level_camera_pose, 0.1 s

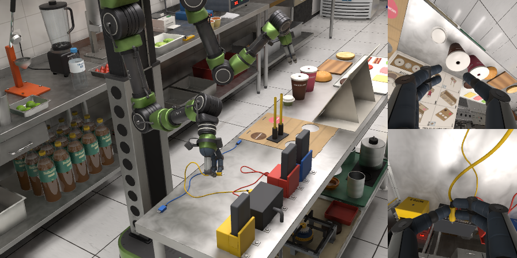R 15 843 1255, 15 98 -16, 31 10 94, 5, tips 0 -12 128, 12 10 130, -12 10 131. L 418 742 2070, 31 95 5, 7 -8 99, 40, tips 0 29 145, 12 -28 146, -12 -28 147. Base. Camera 965, -3 47 88, 100 7 0
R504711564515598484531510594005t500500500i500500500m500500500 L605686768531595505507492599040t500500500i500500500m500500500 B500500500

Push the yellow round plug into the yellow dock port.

R496718548508599490541506591000t500507496i500495498m500494496 L605686767531595505507492599040i500501500
